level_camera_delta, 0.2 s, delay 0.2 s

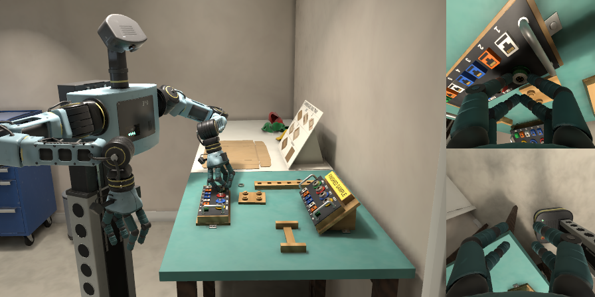R -247 450 844, 0 100 0, -85 0 53, 38, tips 18 -27 131, 19 27 131, -19 26 131, -19 -26 131. L -8 505 1338, 25 95 -20, 63 0 78, 19, tips 19 16 130, 19 -19 131, -19 -7 127, -19 5 126. Base. Camera 561, -1 26 97, 100 3 0

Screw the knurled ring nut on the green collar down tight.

R500500500500500500501t500500500i500501500m500500500r500500500 L485499495500620500485t500490497i500516495m500502499r500497500 B500500500
